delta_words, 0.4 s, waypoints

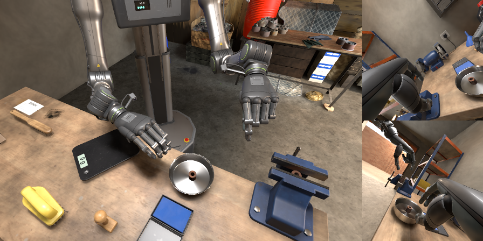R -65 475 350, 55 77 -32, 60 -63 -49, 30, tips 18 32 148, 25 79 149, 5 80 149, -15 81 145, -33 83 130. L 189 390 346, 0 87 -50, 24 48 84, 38, tips 18 -17 148, 18 -95 149, 7 -52 88, -11 -48 79, -25 -47 70. Camera 1463, 0 71 71, 100 1 0

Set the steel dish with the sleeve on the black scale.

R right 17 down 15 near 6 tipnear 4 ccw 5 tipleft 3 open 1t500500500i500500500m500500500r500500500l500500500 L right 33 up 12 away 11 tipnear 7 ccw 1 tipright 6t500500500i500501500m500499499r500500500l500500500
